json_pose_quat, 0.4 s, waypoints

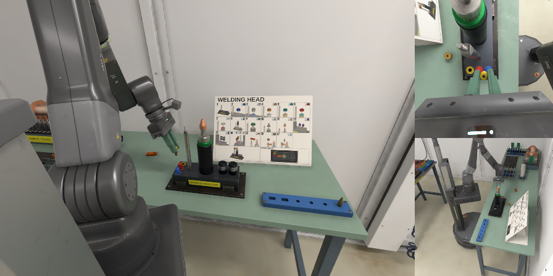R 361 -146 161, -13 -31 -94, -93 37 0, 14. Base. Camera -247 -154 504, 87 -16 -46, -22 -97 -6
{"arm": {"position": [0.361, -0.146, 0.161], "rotation": [0.144, 0.551, -0.816, 0.095], "gripper": 0.014}, "base": [0.000, 0.000, 0.000]}

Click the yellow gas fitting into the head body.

{"arm": {"position": [0.405, -0.167, 0.104], "rotation": [0.142, 0.532, -0.829, 0.094], "gripper": 0.000}}
